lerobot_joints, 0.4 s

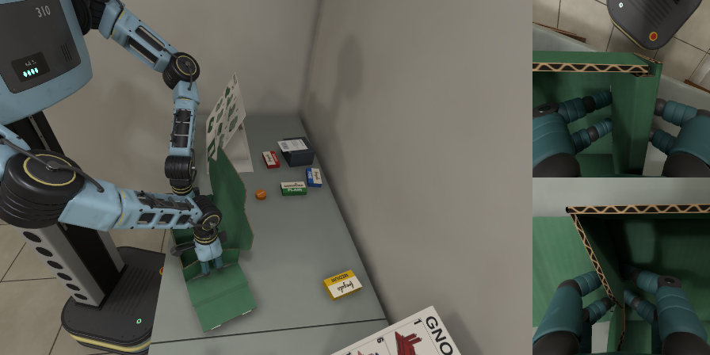R joints 58 13 -106 51 76 -54 -79, 486 -113 815, 0 -1 -100, -59 80 -1, 0, tips 18 -9 128, 19 4 127, -19 7 128, -19 -6 128. L joints 54 15 -110 78 58 -58 25, 355 43 805, -1 0 -100, -60 80 0, 19, tips 19 19 111, 19 -16 115, -19 -16 114, -19 18 116. Torso joints 880. Base. Camera 662 -506 1524, -7 75 -66, 98 17 8
{"right_j1.pos": 58.4, "right_j2.pos": 12.7, "right_j3.pos": -105.6, "right_j4.pos": 51.3, "right_j5.pos": 76.0, "right_j6.pos": -54.4, "right_j7.pos": -78.8, "right_grip.pos": 0, "right_thumb_x.pos": 18.1, "right_thumb_y.pos": -9.2, "right_thumb_z.pos": 127.7, "right_index_x.pos": 18.6, "right_index_y.pos": 3.7, "right_index_z.pos": 126.8, "right_middle_x.pos": -18.6, "right_middle_y.pos": 6.6, "right_middle_z.pos": 127.7, "right_ring_x.pos": -18.6, "right_ring_y.pos": -6.4, "right_ring_z.pos": 127.8, "left_j1.pos": 54.2, "left_j2.pos": 15.4, "left_j3.pos": -110.2, "left_j4.pos": 77.8, "left_j5.pos": 57.5, "left_j6.pos": -57.6, "left_j7.pos": 25.5, "left_grip.pos": 17, "left_thumb_x.pos": 18.6, "left_thumb_y.pos": 19.2, "left_thumb_z.pos": 110.7, "left_index_x.pos": 18.6, "left_index_y.pos": -15.8, "left_index_z.pos": 114.6, "left_middle_x.pos": -18.6, "left_middle_y.pos": -16.3, "left_middle_z.pos": 114.4, "left_ring_x.pos": -18.6, "left_ring_y.pos": 18.2, "left_ring_z.pos": 115.9, "t1.pos": 879.9, "forward.pos": 0.0, "left.pos": 0.0, "turn_left.pos": 0.0}

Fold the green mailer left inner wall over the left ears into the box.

{"right_j1.pos": 60.2, "right_j2.pos": 15.2, "right_j3.pos": -104.3, "right_j4.pos": 52.9, "right_j5.pos": 77.1, "right_j6.pos": -56.1, "right_j7.pos": -81.0, "right_grip.pos": 0, "right_thumb_x.pos": 17.8, "right_thumb_y.pos": -11.3, "right_thumb_z.pos": 127.9, "right_index_x.pos": 18.6, "right_index_y.pos": 5.4, "right_index_z.pos": 126.6, "right_middle_x.pos": -18.6, "right_middle_y.pos": 8.1, "right_middle_z.pos": 127.6, "right_ring_x.pos": -18.6, "right_ring_y.pos": -8.4, "right_ring_z.pos": 128.4, "left_j1.pos": 53.6, "left_j2.pos": 15.8, "left_j3.pos": -110.5, "left_j4.pos": 77.6, "left_j5.pos": 57.0, "left_j6.pos": -56.8, "left_j7.pos": 25.5, "left_grip.pos": 0, "left_thumb_x.pos": 18.6, "left_thumb_y.pos": 11.7, "left_thumb_z.pos": 108.5, "left_index_x.pos": 18.6, "left_index_y.pos": -9.9, "left_index_z.pos": 108.7, "left_middle_x.pos": -18.6, "left_middle_y.pos": -10.3, "left_middle_z.pos": 108.1, "left_ring_x.pos": -18.6, "left_ring_y.pos": 8.8, "left_ring_z.pos": 106.8, "t1.pos": 879.8, "forward.pos": 0.0, "left.pos": 0.1, "turn_left.pos": 0.0}
